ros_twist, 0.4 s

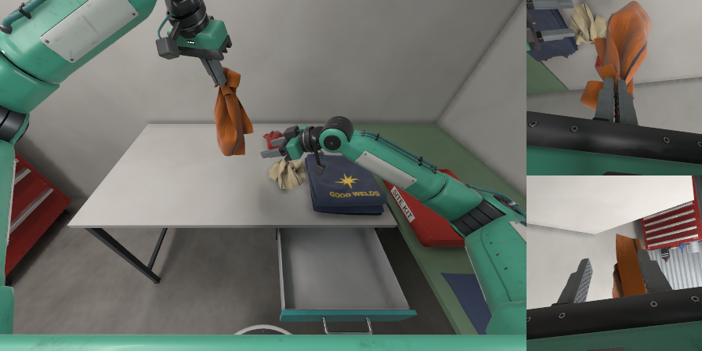R 631 -21 1094, 40 77 -51, -89 46 1, 58. L 635 107 1302, 38 -19 -90, 43 90 -1, 3. Base. Head 0 45. Camera 138 0 1470, 70 0 -71, 0 -100 0

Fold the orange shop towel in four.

right_twist: {linear: {x: 0.043, y: 0.023, z: -0.028}, angular: {x: 0.05, y: -0.03, z: 0.28}}
right_gripper: {position: 0.058}
left_twist: {linear: {x: 0.000, y: 0.000, z: 0.000}, angular: {x: 0.00, y: 0.00, z: 0.00}}
left_gripper: {position: 0.000}
cmd_vel: {linear: {x: 0.000, y: 0.000}, angular: {z: 0.000}}
head: {pan: 0.00, tilt: 0.00}
